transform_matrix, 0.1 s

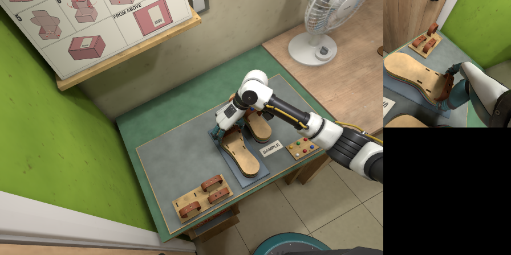R 505 -395 98, -1 1 -100, 63 78 0, 83, tips 15 -2 124, 23 95 126, 6 97 125, -10 43 56, -22 41 51. Base. Camera 348 -29 896, 33 -37 -87, -90 -40 -17
matrix: -0.777 0.629 -0.007 0.505 0.629 0.777 0.009 -0.395 0.011 0.002 -1.000 0.098; gripper: 0.083; thumb: 0.015 -0.002 0.124; index: 0.023 0.095 0.126; middle: 0.006 0.097 0.125; ring: -0.010 0.043 0.056; little: -0.022 0.041 0.051
base: 0.000 0.000 0.000

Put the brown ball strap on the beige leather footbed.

matrix: -0.777 0.629 -0.007 0.505 0.629 0.777 0.009 -0.395 0.011 0.002 -1.000 0.102; gripper: 0.086; thumb: 0.015 -0.005 0.124; index: 0.023 0.095 0.127; middle: 0.006 0.098 0.125; ring: -0.010 0.041 0.058; little: -0.022 0.041 0.053
